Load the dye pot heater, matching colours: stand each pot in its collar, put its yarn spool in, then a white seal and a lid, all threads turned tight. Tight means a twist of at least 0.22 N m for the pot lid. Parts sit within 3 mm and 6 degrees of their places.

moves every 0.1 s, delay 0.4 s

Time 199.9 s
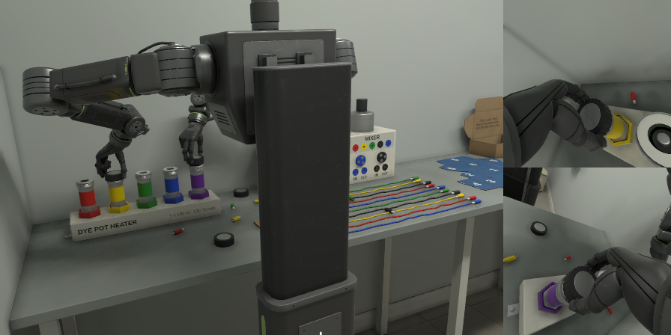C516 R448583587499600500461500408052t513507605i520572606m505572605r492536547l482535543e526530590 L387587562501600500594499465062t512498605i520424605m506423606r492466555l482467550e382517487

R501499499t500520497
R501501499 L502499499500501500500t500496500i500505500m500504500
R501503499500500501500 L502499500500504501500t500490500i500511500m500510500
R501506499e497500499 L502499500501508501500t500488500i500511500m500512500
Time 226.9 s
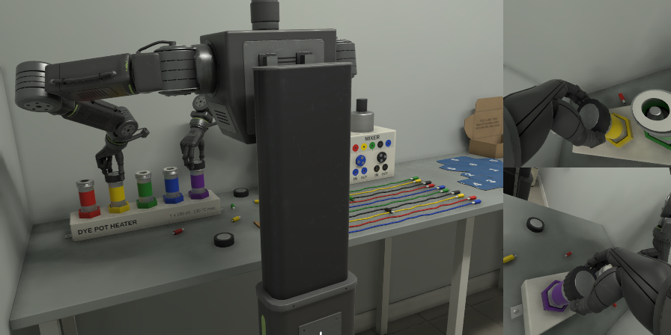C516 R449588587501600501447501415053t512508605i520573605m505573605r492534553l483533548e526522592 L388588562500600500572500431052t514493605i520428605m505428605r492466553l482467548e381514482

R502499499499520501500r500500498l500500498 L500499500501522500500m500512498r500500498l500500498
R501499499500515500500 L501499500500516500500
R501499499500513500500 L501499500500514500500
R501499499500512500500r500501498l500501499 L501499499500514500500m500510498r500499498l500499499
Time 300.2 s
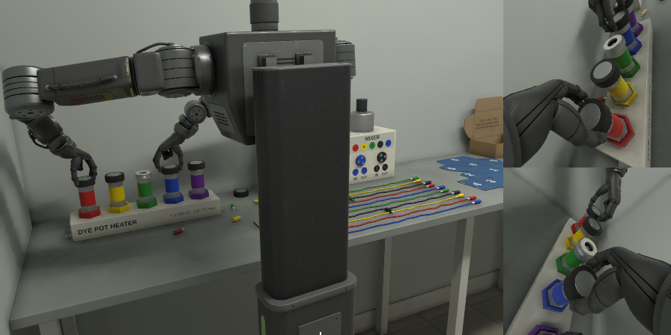C516 R429589578501600501401501488052t513507605i520573605m505572605r491536547l482535543e521519590 L367588554500600500462500407052t515493604i520428605m505429606r492464547l482465543e381515470

R502498499500510501500 Lt492480497
R502498499500515501500
R502498499500518501500
R502498499500521501500 Lt491481497
R502498499500524501500
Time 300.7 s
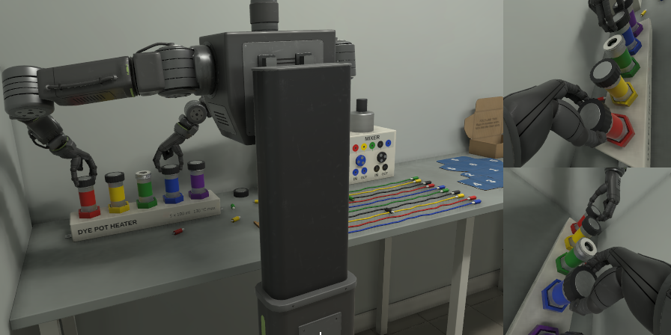C516 R429589579501600501400501491052t512507605i520573605m505572605r491536547l482535543e521519590 L367588554500600500462500408052t515493604i520428605m505429605r492464547l482465543e381515470

R501498499500526501500
R501499500500527501500t504517498m500490498r500501500
R502499499500528500500e492506495 Lt490481497
R502498500500528500500t507517499i498491500
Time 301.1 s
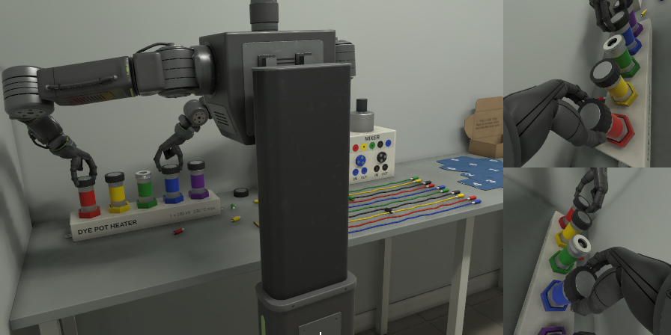C516 R429588578500600501401500512052t510508605i520572605m505573605r491536547l482535543e522519591 L367588554500600500462500407052t515493604i520428605m505429605r492464547l482465543e381515470

R502498500500522500500
Rt510518499i497491500
R502499499500495500500 L502499499500500500500
Rt512518499
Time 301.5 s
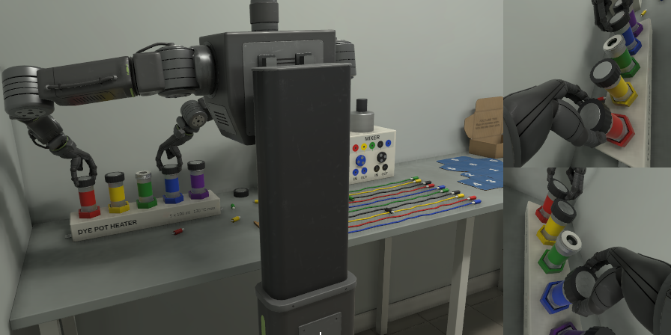C516 R429588578500600500409500541052t508508604i521572605m506572605r491536547l482535543e521522590 L367588554500600500462500407052t515493604i520428605m505429605r492464547l482465543e381515470

hold
hold
hold
hold
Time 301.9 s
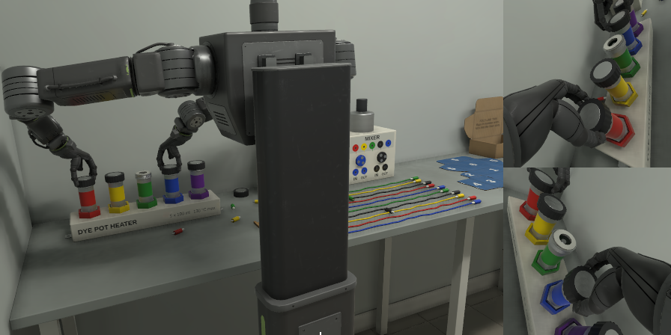C516 R429588579500600500413500550052t509507604i520572605m506572605r491536547l482535543e519523589 L367589554500600500463500407052t514493604i520428605m505429605r492464547l482465543e381515470

R502499499500507500500
R502499499500513500500t510518498m499491499
R502499499500513500500
hold
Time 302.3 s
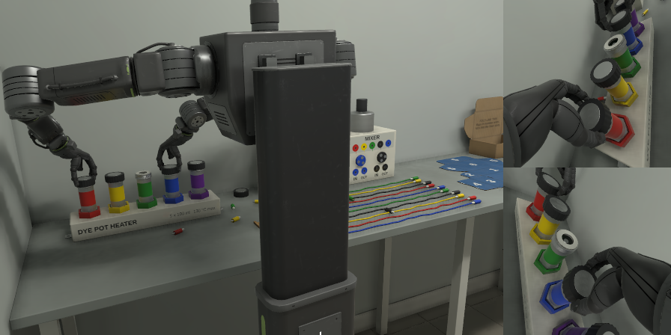C516 R429588579500600500411500546052t511507605i520572606m506572605r491536547l482535543e520522589 L367589554500600500463500407052t514493604i520428605m505429605r492464547l482465543e382515470

hold
Rt513518498
R501499499
hold
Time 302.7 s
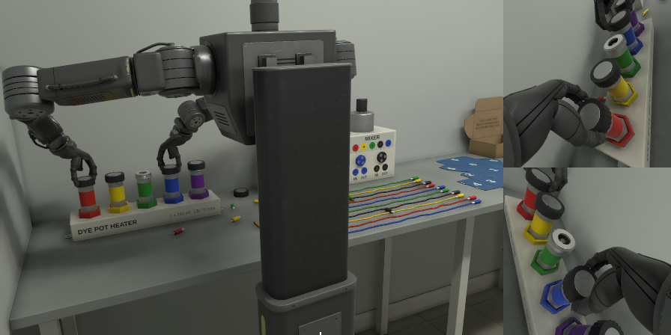C516 R429588579500600500417500555052t510508605i520572606m506572605r491536547l482535543e519523588 L367589554501600500463500407052t514493604i520428605m505429605r492464547l482465543e382515470

Rt507509500i498495500m499495500 Lt495490499i500505500m501504499
Rt500501500i500501500m501500500 Lt501500500i500500501m500501500
Rt500499500m500501500 Lt500501500i500499500m500499500
Rt500499500i500502500m500502500 Lt500502500i500499500m500498500
Rt501498500i500502500m500502500 Lt499502500i500498500m500498500
Rt501498500i500503500m500503500 Lt499502500i500497500m500497500
Rt503494500i500504500m500504500r500498502l500499503 Lt499506500i500494500m501493500r500500501l500501502
Rt503496500m499503500r500499502 Lt499505500m501494500r500503503l501502503
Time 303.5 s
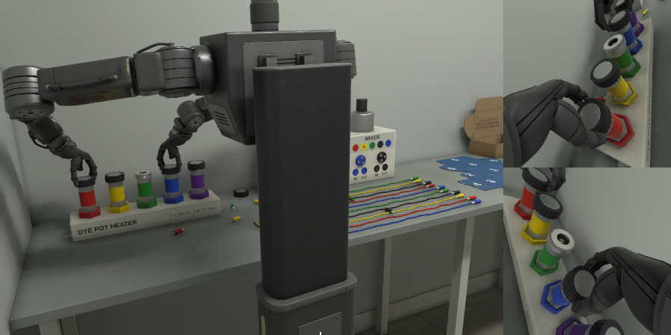C516 R429588579500600500417500556055t508506604i520574606m506574605r491536547l482535543e518523588 L367589554500600500463500407055t515495604i520427606m504428605r492464547l482465543e382515470

Rr500498505l501499505 Lr500502505l501502505
Rr500500504 Lm500499500r500501503l500500503
R502495499t501499500r500499503l500500503 L502494500r500500502l500500502
R502487500r500500502 L502486500r500500502l500500501
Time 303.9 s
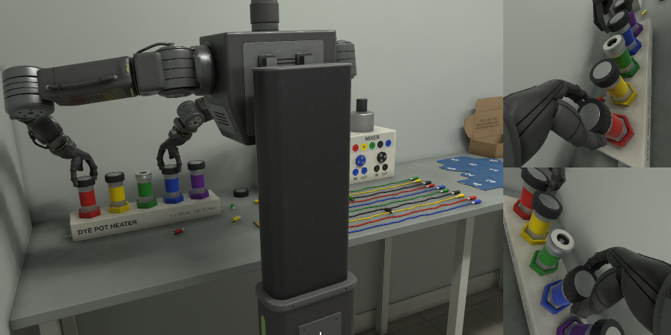C516 R429588578500600500418500557061t509503604i521577606m506577605r492536547l482535543e518523588 L367589554500600500462500407061t514498604i520423606m504424605r492464547l482465543e381515470

R505479502500502500500i499500500r500500502l500500501 L503476500l500500501
R510473507500505500500r500500502e506482506 L505467500l500500501
R519475514500510500500 L517466505500498500500r500500502l500500501
R529480523500515500500r500500501l500500501 L535472511500496500500l500500501
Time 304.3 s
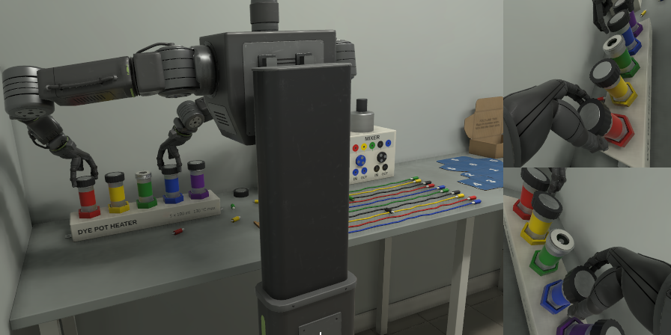C516 R429588578500600500418500557065t512501605i521578606m505578605r492535552l482534548e518523588 L367588554500600500462500407069t513501604i520420605m505420605r492466552l482466547e381515470

R538488530500520500500 L552480518500493500500
R543492534500523500500 L562487522500492500500r500500501l501500501
R544496535500524500500r500499501l501499500e526491509 L566491524500492500500
R543498535500524500500e523482508 L567494524500492500500
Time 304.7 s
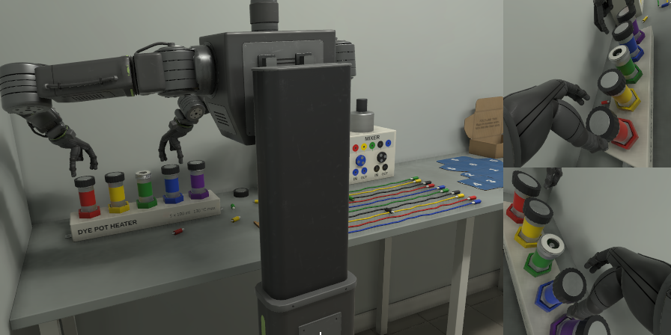C516 R431581581500600500421500561066t512500605i520578606m505578605r492534554l482534549e520519590 L368579554500600500463500407069t513501604i520420605m505420605r492466554l482467549e382513467

R542508534500523500500e518478506 L567495523501492500500e498495529
R542521533500523500500e517491504 L567497523501491500500e499498536
R541533533500523499500e516507503 L567498523501491499500e502499540
R540542532500522499500e514520501 L567500523500491499500
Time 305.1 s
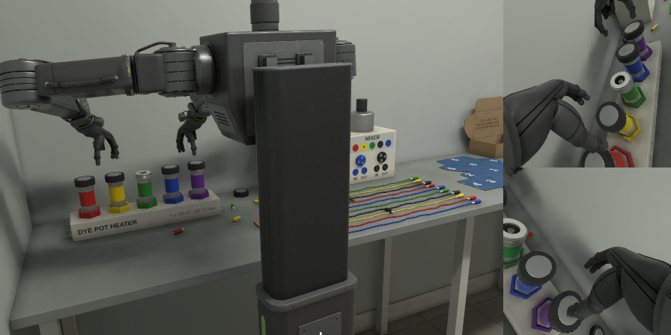C516 R444577592500600500438500579066t512500605i520578606m505578605r492534555l482533550e530517594 L387574562500600500470500404069t513501604i520420605m505420605r492466555l482467550e381511469

R539547532501521499500e513528499 L567502523500492499500
R538549530501520500500e511529498 L567503524500492500500
R538550529501520500500e510529497 L567504524501492500500
R537550529500520500500e508530495 L567505523501491500500
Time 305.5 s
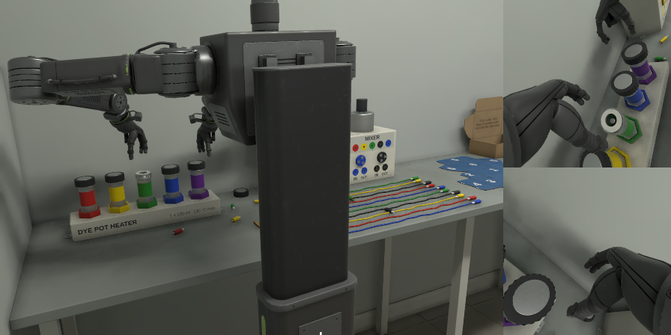C516 R457583604500600500462500592066t512500605i520578606m505578605r492533556l482533550e537513596 L408573570499600500480500402069t513501604i520420605m505420605r492466555l483467550e381510479

R536549529500520500500e505530494 L560512520501492500500
R535547527500519500500e502529493 L549524516500493500500
R530541523501517500500e499524493 L533533510
R523531518501513500500e498520493 L518533505
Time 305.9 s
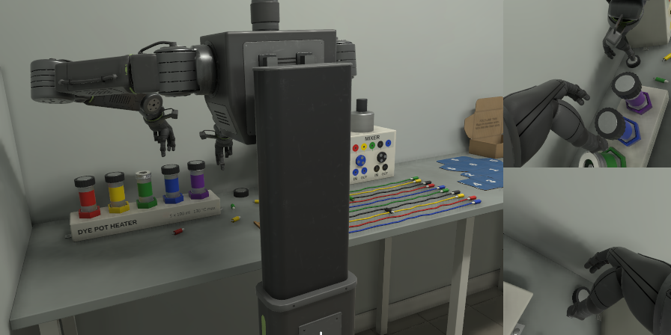C516 R469599615500600500485500599066t512500605i520578606m505578605r492533556l482533550e541522596 L430574579499600499489499401069t513501604i520420605m505420605r492466555l483467550e384512498

R515520511501508500500 L506525501
R508510505501504500500 L501514498501500499500
hold
hold
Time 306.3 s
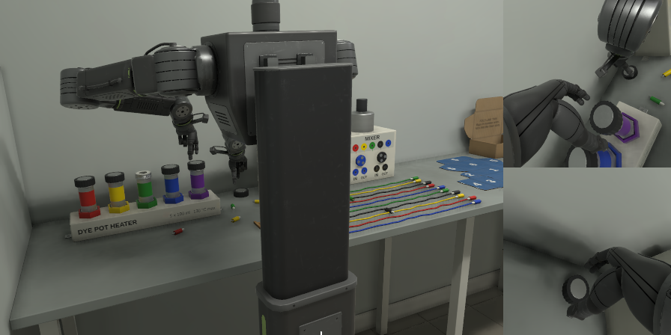C516 R481616625500600499508501600066t512500605i520578606m505578605r492533556l482533550e543531594 L448581586499600499497499400069t513501604i520420605m505420605r492466555l483467550e391519515

hold
hold
hold
R500499499 L499499500
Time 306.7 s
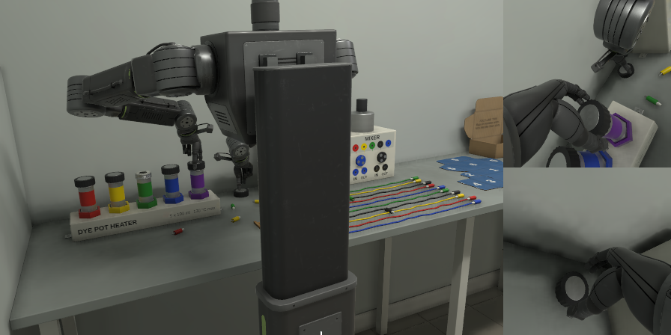C516 R484621628500600500515500599066t512500605i520578606m505578605r492533556l482533550e543535593 L449588587500600500498500400069t513501604i520420605m505420605r492466555l483467550e393523516

R499499498
hold
L500500499
hold
hold
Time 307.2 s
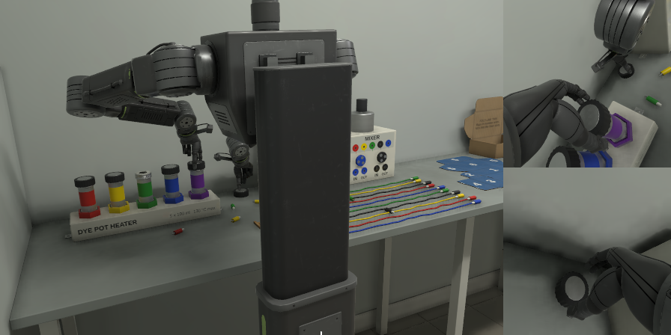C516 R484621628500600500515500599066t512500605i520578606m505578605r492533556l482533550e543535593 L449588587500600500498500400069t513501604i520420605m505420605r492466555l483467550e393523516

R501503500 L501500498500503501500t500494500i500505500m500506500
R501507500500499500500 L501500498500506501500t500488500i500511500m500511500
R501512500 L501500498500509500500t500487500i500511500m500512500
R500515499 L500500499500511500500t500490500i500511500m500510500
R500515499 L500500499500515500500t500495500i499501500m500501500
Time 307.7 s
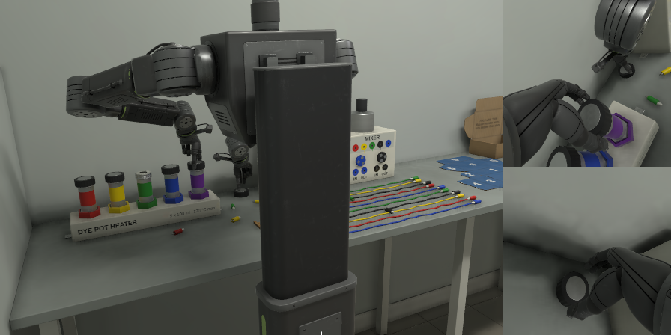C516 R484621628500600500515500599066t512500605i520578606m505578605r492533556l482533550e543535593 L449588587500600500498500400069t513501604i520420605m505420605r492466555l483467550e393523516

R500512498 L501500498500521500500t500487500i499503500m500504499r500500498l500500498
R501507499 L501501497499534500500t500481499i499506500m500506499
L501500497499546500500m500508499r500500497
L500500499500551500500t500482498i499510500m501511499l500500498
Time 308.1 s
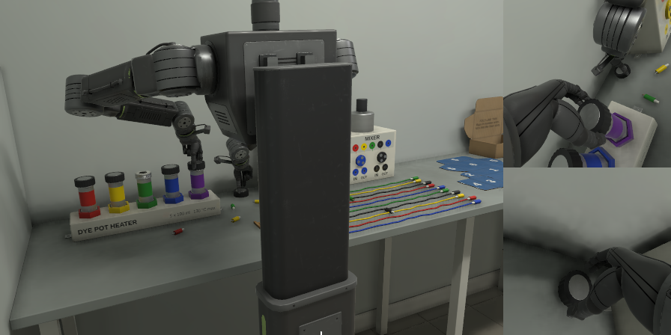C516 R484625628500600500514500599066t512500605i520578606m505578605r492533556l482533550e542537592 L449588587500600500489500401054t513494604i521428606m505428606r492466555l483467550e392522515

L500500501501549499500t500484498i499511499m501512498r500500498
L500500501501549499500r500500498l500500498
L501500500500553499500t500483498r500500498l500500498
L501500499500558499500
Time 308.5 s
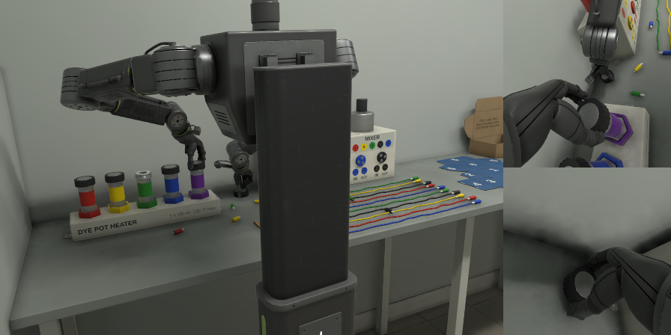C516 R484628628500600500514500599066t512500605i520578606m505578605r492533556l482533550e541539590 L449588586499600499456498410052t513491605i520426606m504426605r492466553l482467548e391516515

L501500499500561499500i499509500m501509499r500500498l500499498
L501500498500562499500
L502500498499562499500e538503541
L502499498499555499500m500510499r499499498l500499499e538490540
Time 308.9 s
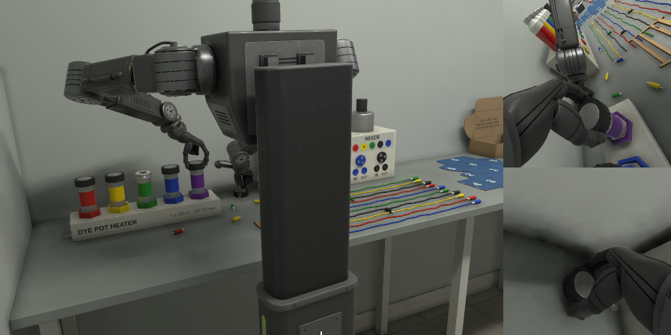C516 R484628628500600500514500599066t512500605i520578606m505578605r492533556l482533550e541539590 L449588587498600500414498450052t514493605i521428605m505428605r492466551l482467546e393516518

L501499499499537500500
hold
hold
hold
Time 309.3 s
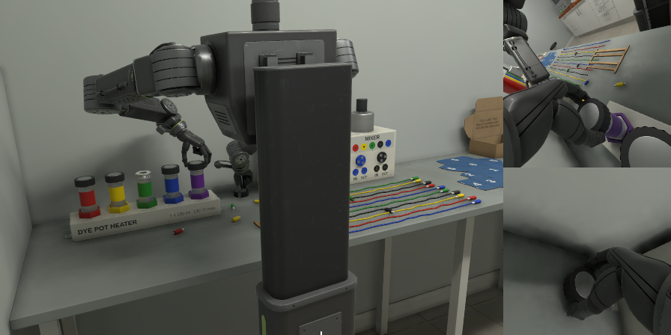C516 R484628628500600500514500599066t512500605i520578606m505578605r492533556l482533550e541539590 L449588587500600501402500518052t513492605i521427605m505428605r492466549l482466544e401523527

Lt499482498r500499499
hold
L501499498
Rt500504500i500497500m500496500 Lt499489499i499505500m501506499
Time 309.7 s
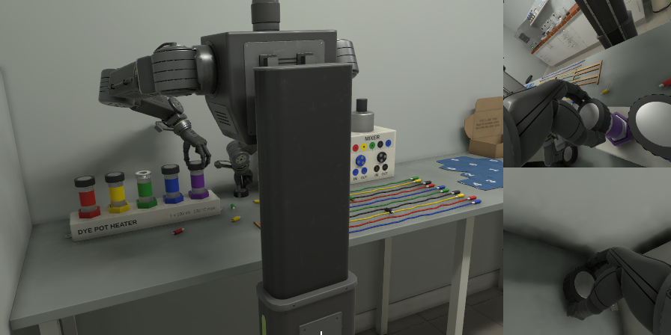C516 R484628628500600500514500599066t512500605i520578606m505578605r492533556l482533550e541539591 L449588587500600501412500548052t514493605i521428605m505428605r491465548l482465543e408520534

Rt500510500i500491500m500490500 Lt500498500i500501500m500501500
Rt500512500i500489500m500488500 Lt500501500i500499500m500499500
Rt500511500i500489500m500493500 Lt500501500i500498500m500498500
Rt500504500i500501500m500498499 Lt500501500i500498500m500498500
Rt501512500i500499500m500496499r500500498l500501499 Lt500502500i500497500m500497500
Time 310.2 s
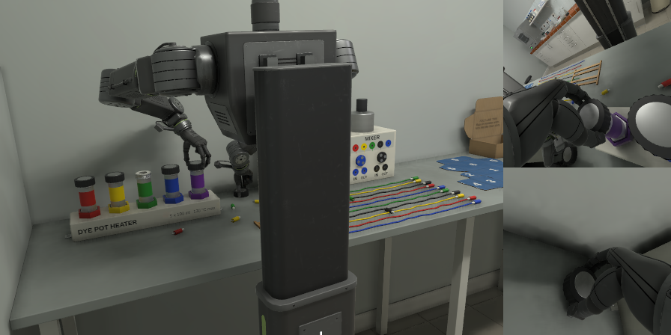C516 R484628628500600500514500599065t512500605i520578606m505578605r492533556l482533550e541539591 L449588587500600500412500548052t513493605i521428605m505428605r491465547l482465543e408520534

Rt501519498i499495499m500492498l500500498 Lt500505500i500496500m500495500r500500501l500501502
Rt501519498i499493499r500500497 Lt499505500r500501505l500502503
Rt501519498i499491499m500489498l501500498 Lt499503500i499498500r500500504l501503503
Rm500488498r500500498l501500498 Lm501499500r500501503l501501504
R500496499r500500498 L500497499r500502503
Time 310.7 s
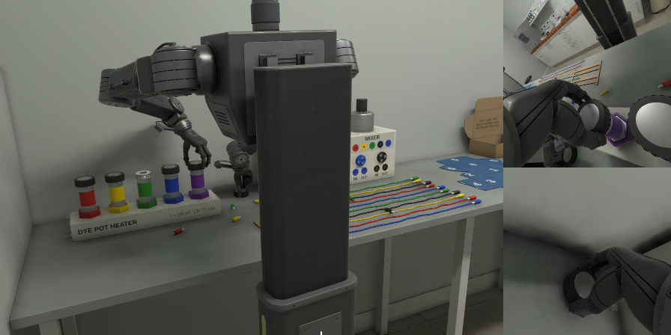C516 R484628628500600500514500599054t512505605i520572606m505572605r492533555l482533550e541539591 L449588587500600500412500548058t514496605i521425605m505425605r491465547l482465543e408520534

R500488498r500500498l500500498 L500489499r500502503e500490501
R498479497500499500500e503486506 L498481497501498500500l500500502e496481499
R494470494500496500500m500489498r500500498l500500498e505481508 L494475492501495500500e488477492
R488463490500492500500e504477509 L487475484500491500500r500499501e478479482
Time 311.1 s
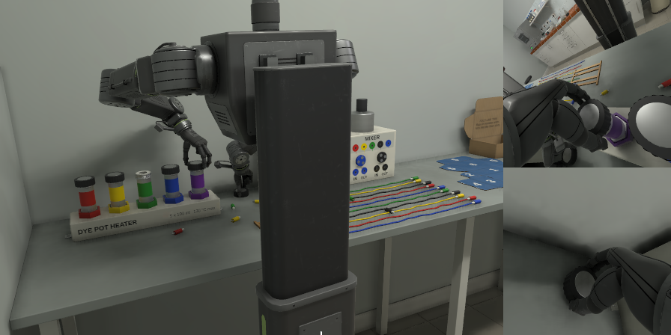C516 R484628628500600500514500599052t513507605i520572605m505572605r492533552l483533547e541539591 L449588587500600500412500548066t513500605i520422605m505421605r491465551l482468547e408520534

R478456482500487500500e502474509 L477480473500485500500e467483468
R471451477500483500500t500518498r500501498l500501499e500472508 L469485466500481499500r500499501e460486457
R465448473500480500500e495470507 L465489461500478499500
R464447472500479500500e493470506 L464491459499477499500
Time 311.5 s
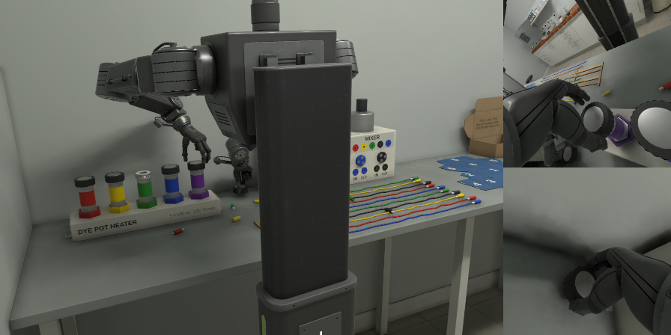C516 R483623628500600500513500599052t513507605i520572605m505572605r492533550l482533545e542536592 L448583586500600501411499546066t513500605i520422605m506421605r492467554l482467549e406514533

R463447472499478500500e491469505 L465492459499476500500
R464447472499478500500e488471503 L465493459499476500500
R464447473500478500500r499501499l500501499e488469502 L466493460500476500500e476500438
R463448472500478500500 L466494460500476500500e482501436
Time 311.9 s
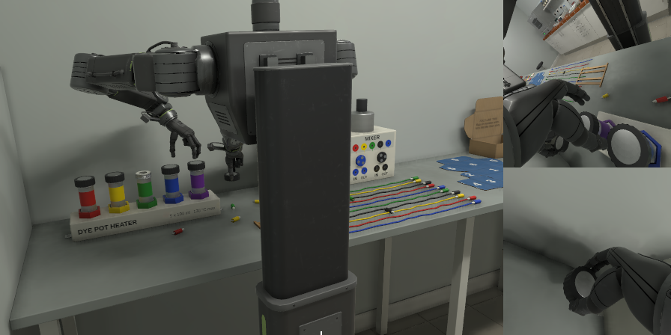C516 R475608621500600500495500600052t513507605i520572605m505572605r492534548l482534544e543526595 L439578577500600502404500528066t513500605i520422605m506421605r492466555l482467550e394509520

R462452471500477500500 L465495460499477500500
R462459471499477500500 L465495460499477500500
R462473470499477500500r500501500 L465496460499477500500
R461485471500476501500 L466496460500476500500
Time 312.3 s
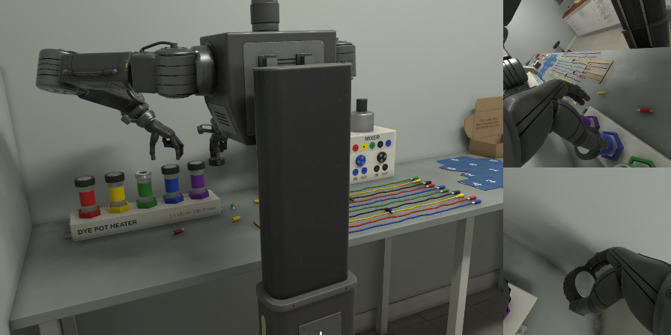C516 R462590612500600500470500595052t513507605i520572605m505572605r492534548l482534543e540516597 L428575563500600501400500500066t513500605i520422605m506421605r492466555l482467550e384506498

R461494470500476501500e473500493 L466497461500476500500
R461499470500476501500e472501492 L466498460499476500500
R461501470500476500500e470502490 L466499460499477500500
R461502470500476500500e470504489 L466500460499477500500
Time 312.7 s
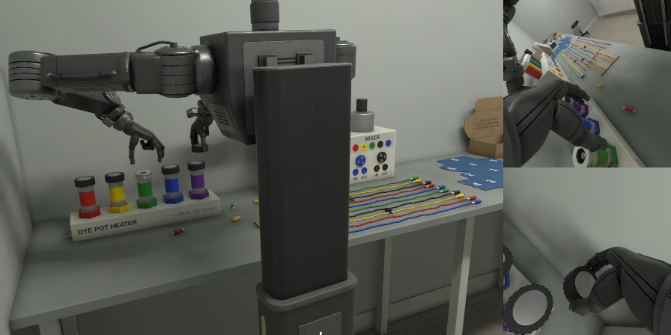C516 R449576602501600500446501584052t513507605i520572605m505572605r491535547l482535543e534508596 L416574549500600501404500473066t513500605i520422605m506421605r492466555l482467550e381507475

R461503470500476501500e470506487 L465500461500477500500
R461503470500476501500 L465501461499476500500
R461504470500477501500e470515484 L466501460499476500500e525508455
R462505471500477501500e471525482 L466502460499477501500e525509459
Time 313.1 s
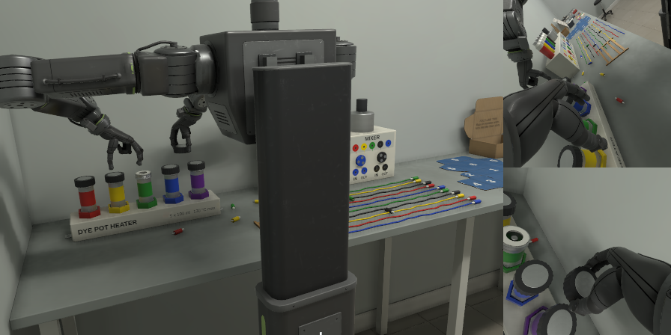C516 R436575591501600500424501565052t513507605i520572605m505572605r491535547l482535543e525508593 L404573535500600501415500447066t513500605i520422605m506421605r492466555l482467550e385510454

R463509472500478501500e473535480 L468502462500478501500e525509464
R467513475500480501500e475538478 L471502466500480501500e521506472
R475517480500484501500e480537479 L477501474500484500500e516504480
R484516486500489501500e486529483 L485500482500489500500
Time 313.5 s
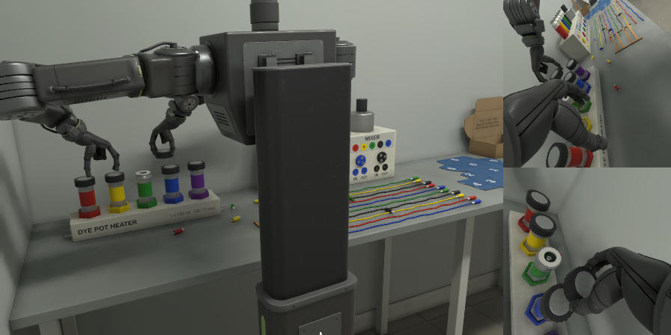C516 R422576581501600500409501542052t513507605i520572605m505572605r491535547l482535543e514510588 L392574522500600501433501426066t513500605i520422605m506421605r492466555l482467550e393513436

R493511493e491519489 L492500490499494500500
hold
hold
hold
